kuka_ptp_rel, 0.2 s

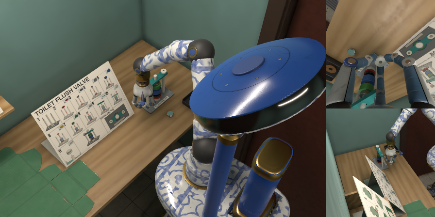R joints 54 43 44 106 -40 47 4, 485 -164 118, 0 0 -100, 99 11 0, 22, tips 0 -19 146, 16 9 146, -16 9 146. Torso joints 582. Base. Camera -244 680 1472, 37 -50 -78, -80 -59 0

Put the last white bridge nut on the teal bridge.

PTP_REL {A1 4.71, A2 1.35, A3 7.09, A4 -2.65, A5 -2.69, A6 6.15, A7 -21.44}
GRIP(6.4)
SET_thumb({thumb_x 0.0, thumb_y -0.6, thumb_z 1.1})
SET_index({index_x 0.5, index_y 0.9, index_z 1.0})
SET_middle({middle_x -1.0, middle_y 0.5, middle_z 0.5})
